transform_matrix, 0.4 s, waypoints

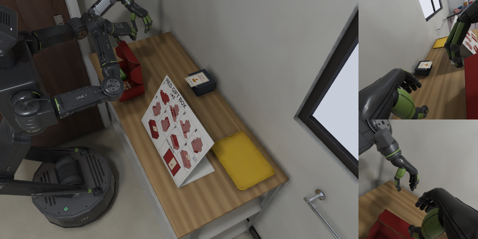R 533 141 298, 19 25 -95, 97 11 22, 44, tips 15 18 124, 21 77 126, 4 77 125, -13 77 121, -28 79 109. L 649 224 259, -4 -27 -96, -68 72 -17, 44, tips 15 -17 124, 21 -76 125, 4 -77 125, -12 -77 121, -27 -79 109. Base. Camera 224 -1043 1188, 29 54 -79, 90 -44 3
right matrix: -0.161 0.969 0.187 0.533 0.961 0.111 0.253 0.141 0.225 0.220 -0.949 0.298; gripper: 0.044; thumb: 0.015 0.018 0.124; index: 0.021 0.077 0.126; middle: 0.004 0.077 0.125; ring: -0.013 0.077 0.121; little: -0.028 0.079 0.109
left matrix: -0.736 -0.676 -0.042 0.649 -0.642 0.716 -0.273 0.224 0.214 -0.174 -0.961 0.259; gripper: 0.044; thumb: 0.015 -0.017 0.124; index: 0.021 -0.076 0.125; middle: 0.004 -0.077 0.125; ring: -0.012 -0.077 0.121; little: -0.027 -0.079 0.109
base: 0.000 0.000 0.000

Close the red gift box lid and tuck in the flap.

right matrix: -0.160 0.969 0.190 0.533 0.961 0.109 0.256 0.155 0.227 0.223 -0.948 0.278; thumb: 0.015 0.017 0.124; middle: 0.004 0.076 0.125
left matrix: -0.734 -0.678 -0.037 0.649 -0.646 0.714 -0.269 0.223 0.209 -0.173 -0.962 0.258; thumb: 0.015 -0.018 0.124
